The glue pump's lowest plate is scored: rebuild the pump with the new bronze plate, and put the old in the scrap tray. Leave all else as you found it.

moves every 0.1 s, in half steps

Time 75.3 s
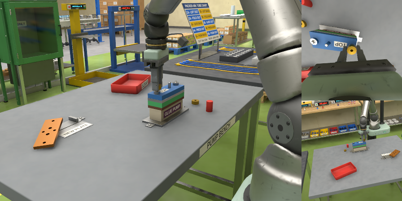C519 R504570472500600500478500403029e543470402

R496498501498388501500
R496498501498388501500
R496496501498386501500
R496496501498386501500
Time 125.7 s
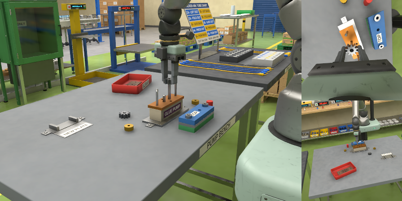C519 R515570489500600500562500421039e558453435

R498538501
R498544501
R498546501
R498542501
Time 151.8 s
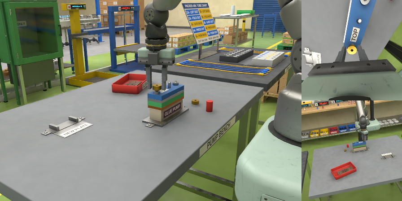C519 R504571472500600500599500484037e559451434

R500500500500396500463
R500500500
R500500500500506500500
R500500500500562500500
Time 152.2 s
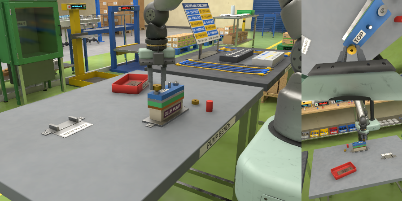C519 R504571472500600500600500507028e562452436

R500500500500598500500
R498500501500610500500
R498500501500612500500
R498500501500614500500
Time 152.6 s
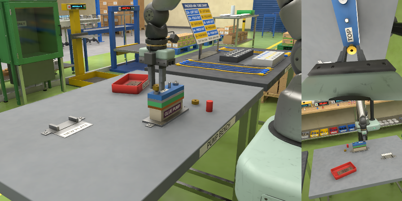C519 R504571472500600500572500430028e556451431

R498500501500614500500
R498500501500612500500
R498500501500612500500
R498500501500614500500
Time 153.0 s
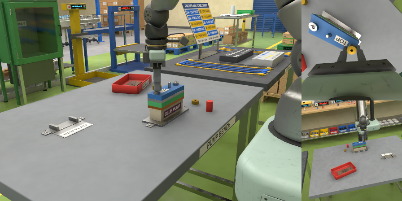C519 R504571472500600500493500400028e551450427

R498500501500614500500
R498500501500612500500
R498500501500612500500
R498500501502612499500
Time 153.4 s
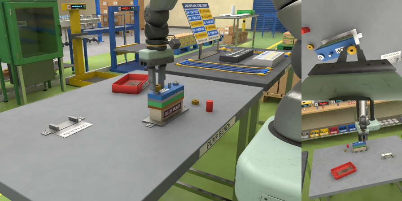C519 R504571472500600500419500441028e546450422

R498500501502614499500
R499500503500614500500
R499500503500612500500
R499500503500612500500
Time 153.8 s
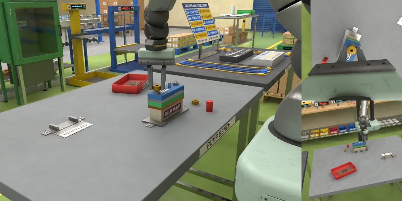C519 R504571472500600500403500524028e541451417

R499500503500614500500
R499500503500614500500
R501500502500612500500
R501500502500612500500
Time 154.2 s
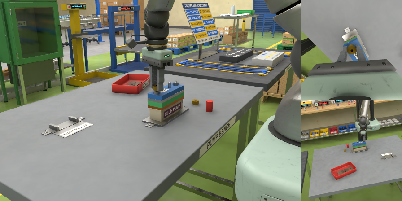C519 R504571472500600500456500590028e535452412

R500500500499612498500
R500500500499614498500
R500500500500606500500
R500500500500564500500
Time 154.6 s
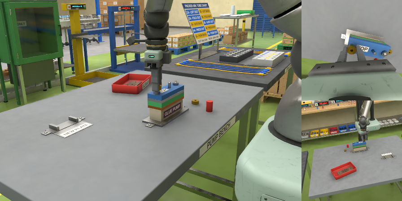C519 R504571472500600500534500594028e528455407

R500500500500522500500
hold
hold
R500500500500488500510
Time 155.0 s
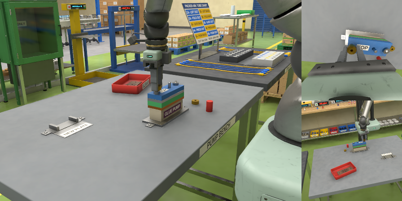C519 R504571472500600500536500593028e527455406

R500500500500470500509
R500500500500436500500
R500500500500402500500
R500500500500390500500
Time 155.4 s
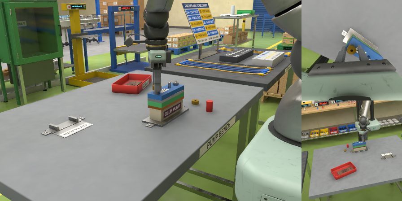C519 R504571472500600500480500598037e531453409

R500500500500388500500
R500500500500388500500
R500500500500388500500
R500500500500386500500
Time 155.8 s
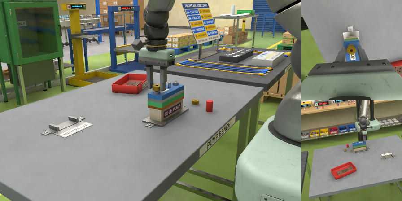C519 R504571472500600501412500548037e537451414

R500500500499386498500
R500500500499388498500
R500500500498388501500
R502500499498388501500
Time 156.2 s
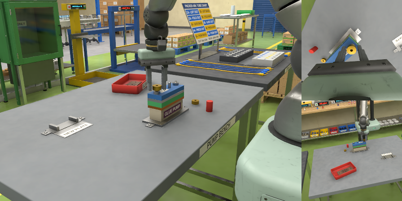C519 R504571472500600500407500464037e543450419

R500500500500388500500
R500500500500388500500
R500500500500388500500
R500500500500386500500
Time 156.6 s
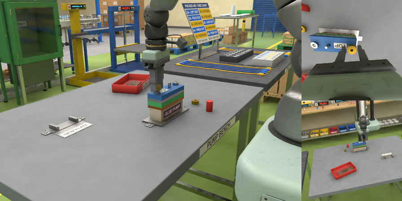C519 R504571472500600500468500405037e548450424

R500500500500386500500
R500500500500388500500
R500500500500388500500
R500500500500388500500
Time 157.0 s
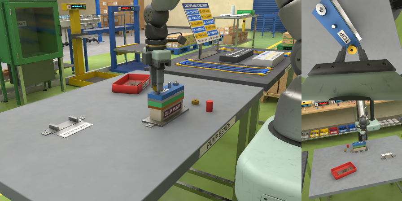C519 R504571472500600500552500415037e554450429

R500500500500388500500
R500500500500388500500
R500500500500388500500
R500500500500388500500
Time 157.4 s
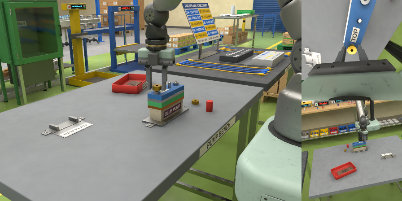C519 R504571472500600500599500484037e559451434

R500500500500398500463
hold
R498500501500506500500
R500500500500560500500
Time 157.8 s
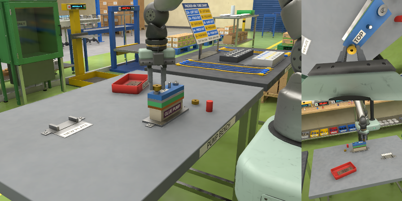C519 R504571472500600500600500507029e562452437

R500502500500596500500
R498502501500612500500
R498502501500614500500
R498502501500614500500
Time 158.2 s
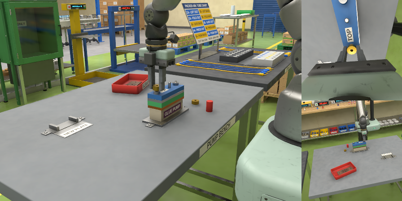C519 R504571472500600500572500430029e557451432

R498502501500614500500
R498502501500614500500
R498500501500614500500
R498500501500612500500
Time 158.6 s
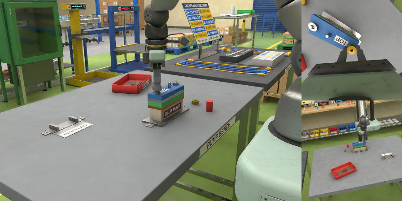C519 R504571472500600500493500400029e551450427

R498500501500612500500
R498500501500614500500
R498500501500614500500
R498500501500612500500
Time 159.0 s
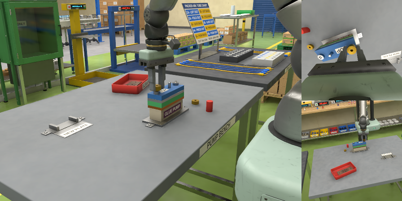C519 R504571472500600500419500441029e546450422

R498500501502612499500
R498500501502614499500
R498500501500614500500
R499502503500614500500
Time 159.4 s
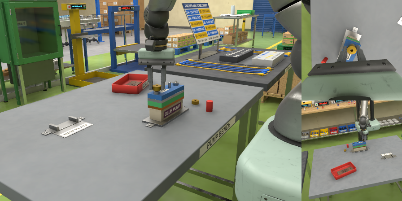C519 R504571472500600500403500524029e541451417

R499502503500612500500
R498502501500612500500
R500502500500614500500
R500500500499614498500
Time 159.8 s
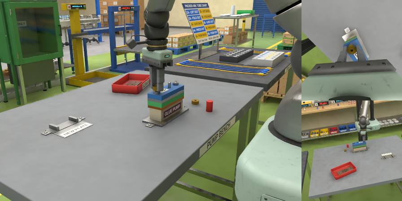C519 R504571472500600500456500590029e535452412

R500500500499612498500
R500500500500612500500
R500500500500606500500
R500500500500564500500
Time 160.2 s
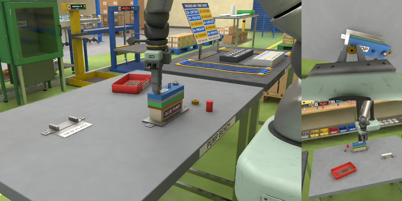C519 R504571472500600500534500594029e528455407

R500500500500522500500
hold
hold
R500500500500488500510
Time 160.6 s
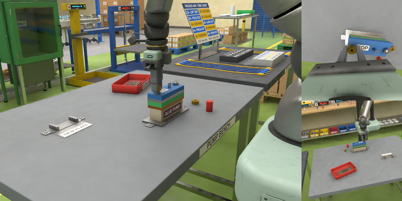C519 R504571472500600500536500593029e527455406

R500500500500470500508
R500500500500436500500
R500500500500402500500
R500500500500390500500
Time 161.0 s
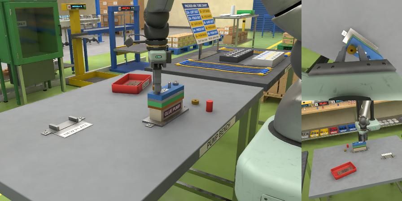C519 R504571472500600500480500598037e531453409

R500500500500388500500
R500500500500386500500
R500500500500386500500
R500500500500388500500
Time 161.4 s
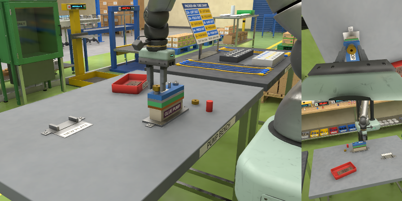C519 R504571472500600500412500548037e537451415

R500500500500388500500
R500500500499388498500
R500500500500388500500
R500500500500388500500
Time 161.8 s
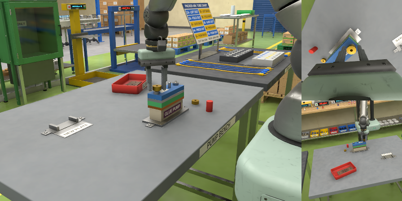C519 R504571472500600500407500464037e543450419

R501500502500388500500
R500500500500388500500
R500500500500388500500
R500500500500386500500
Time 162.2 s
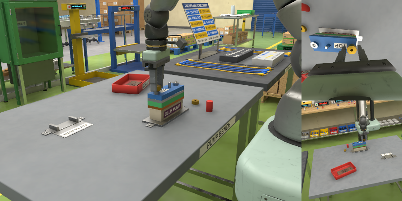C519 R504571472500600500468500405037e548450424

R500500500500386500500
R500500500500388500500
R500500500500388500500
R500500500500388500500
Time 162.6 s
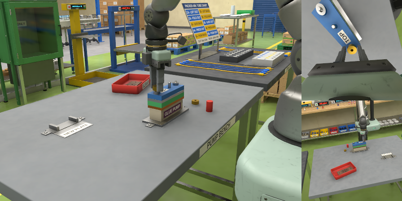C519 R504571472500600500552500415037e554450429

R500500500500388500500
R500500500500388500500
R500500500500388500500
R500500500500388500500
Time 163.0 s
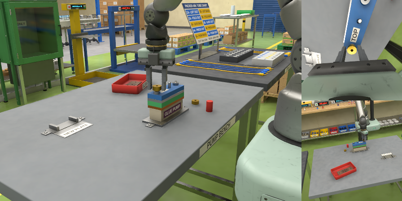C519 R504571472500600500599500484037e559452435

R500500500500398500463
hold
R500502500500506500500
R500502500500560500500
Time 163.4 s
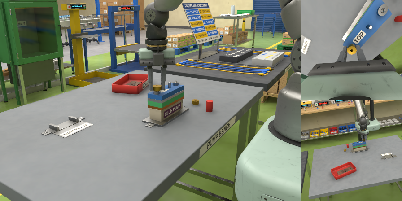C519 R504571472500600500600500507029e562453437

R500502500500598500500
R500502500500612500500
R498502501500612500500
R498502501500612500500
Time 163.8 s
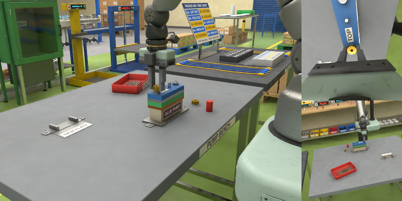C519 R504571472500600500572500430029e557451432

R498502501500614500500
R498502501500614500500
R498502501500612500500
R498502501500612500500
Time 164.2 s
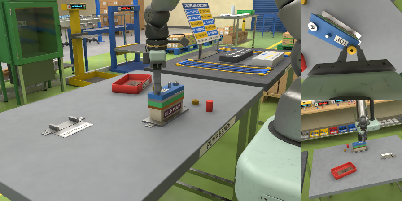C519 R504571472500600500493500400029e551450427

R498502501500614500500
R498502501500614500500
R498502501500612500500
R498502501500612500500
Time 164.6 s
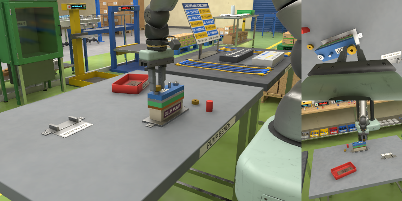C519 R504571472500600500419500441029e546450422

R499502503500614500500
R499502503500614500500
R499502503500612500500
R499502503500612500500
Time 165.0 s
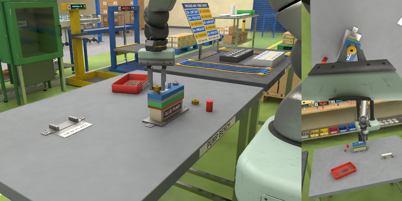C519 R504571472500600500403500524029e541451417

R499502503500614500500
R499502503500614500500
R501502502500614500500
R501502502500612500500
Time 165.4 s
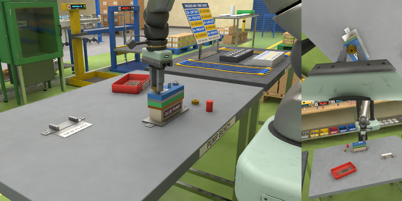C519 R504571472500600500456500590029e534452412

R501502502500612500500
R501502502500614500500
R500502500500606500500
R500502500500564500500
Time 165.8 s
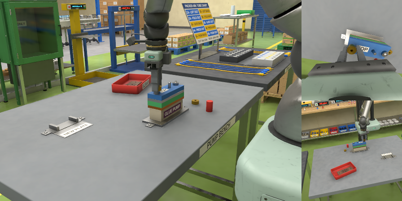C519 R504571472500600500534500594029e528455407

R500500500500522500500
hold
hold
R500500500500488500510
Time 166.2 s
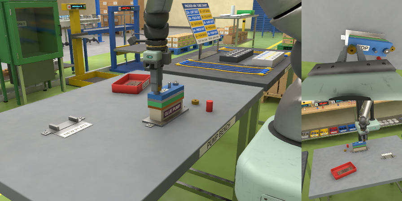C519 R504571472500600500536500593029e527455406

R500500500500470500508
R500500500500436500500
R500500500500404500500
R500500500500390500500
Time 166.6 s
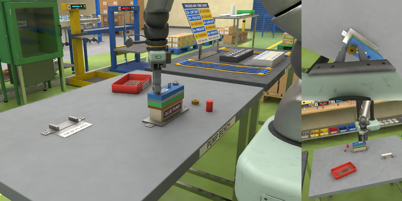C519 R504571472500600500481500598037e531454409

R500500500500386500500
R500500500500386500500
R500500500500388500500
R500500500500388500500
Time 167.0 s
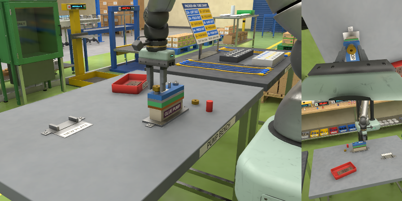C519 R504571472500600500412500548037e537451415

R500500500499388498500
R500500500499388498500
R500500500498388501500
R502500499498388501500
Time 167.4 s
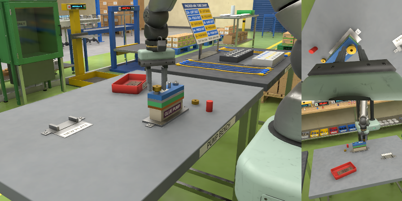C519 R504572472500600500407500464037e543450420

R500500500500388500500
R498500501500386500500
R500500500500386500500
R500500500500388500500
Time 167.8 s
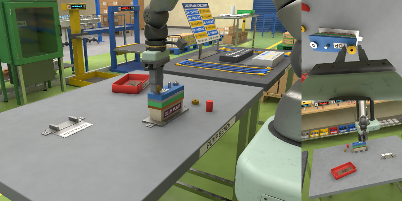C519 R504572472500600500468500405037e548450424

R500500500500388500500
R500500500500388500500
R500500500500388500500
R500500500500388500500
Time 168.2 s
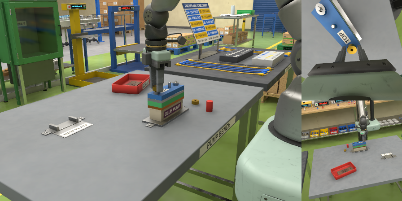C519 R504571472500600500552500414037e554450429

R500500500498388501500
R502500499498388501500
R500502500500386500500
R500502500500386500500
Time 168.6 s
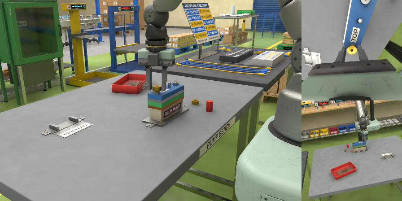C519 R504572472500600500599500485037e559452435

R501500502500398500463
hold
R499500498500506500500
R499500498500560500500
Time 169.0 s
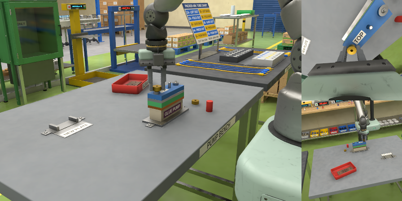C519 R504572472500600500600500507029e562453437

R499500498500596500500
R499500498500608500500
R500500500500610500500
R498500501500610500500
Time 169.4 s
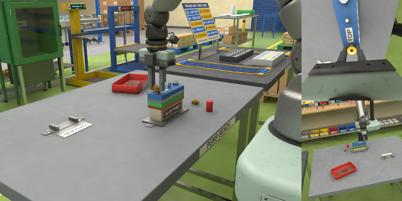C519 R504572472500600500573500432029e557451432

R498500501500610500500
R498500501500610500500
R498500501502610499500
R498500501502610499500
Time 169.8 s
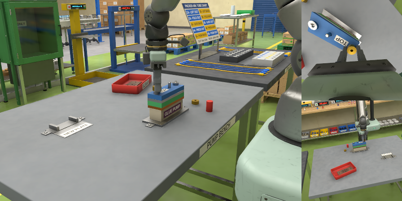C519 R504572472500600500497500400029e552450427

R498500501500610500500
R498500501500608500500
R498500501500610500500
R498500501500610500500
